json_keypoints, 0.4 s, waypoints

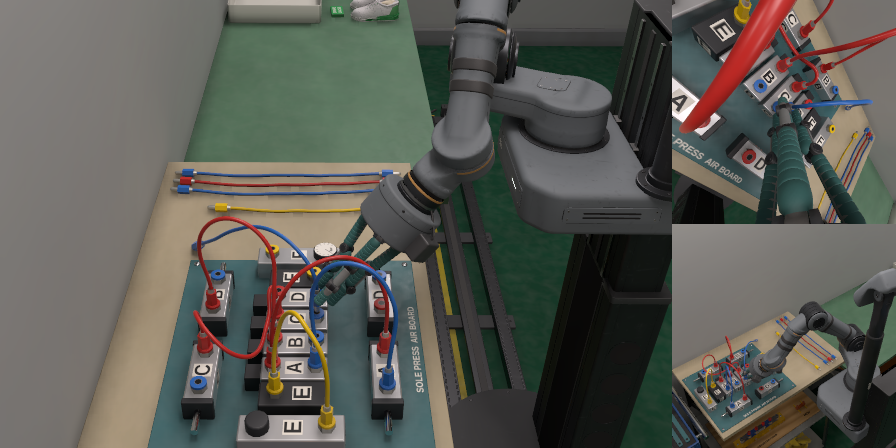R 466 319 90, 62 10 -78, 77 11 62, 19. Base. Camera 453 1197 853, 0 -81 -59, -100 0 1
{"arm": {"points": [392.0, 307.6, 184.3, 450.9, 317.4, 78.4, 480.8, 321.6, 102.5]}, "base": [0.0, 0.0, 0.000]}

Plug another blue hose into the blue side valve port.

{"arm": {"points": [393.0, 306.7, 165.7, 458.0, 316.4, 64.8, 473.9, 318.8, 77.3]}, "base": [0.0, -0.1, 0.000]}
